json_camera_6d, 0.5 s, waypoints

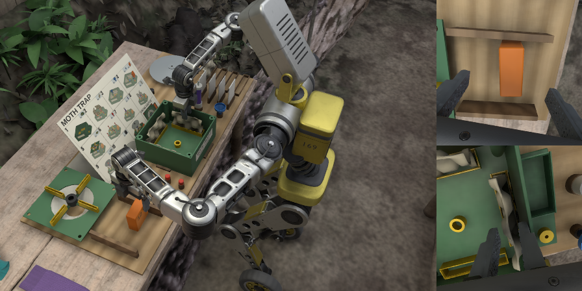R -124 -125 1637, 0 58 82, 39 -75 53, 24. L -273 175 1343, -4 64 76, 84 43 -32, 96. Base. Camera 1289, 3 -65 -76
{"right": {"position": [-0.124, -0.125, 1.637], "rotation": [-0.919, -0.319, 0.230, 0.394, -0.750, 0.531], "gripper": 0.024}, "left": {"position": [-0.273, 0.175, 1.343], "rotation": [0.534, -0.634, 0.559, 0.845, 0.429, -0.321], "gripper": 0.096}, "base": [0.000, 0.000, 0.000]}

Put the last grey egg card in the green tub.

{"right": {"position": [-0.134, -0.206, 1.621], "rotation": [-0.974, -0.184, 0.130, 0.226, -0.791, 0.569], "gripper": 0.024}, "left": {"position": [-0.272, 0.178, 1.347], "rotation": [0.191, -0.745, 0.639, 0.981, 0.170, -0.096], "gripper": 0.096}, "base": [0.000, 0.000, 0.000]}
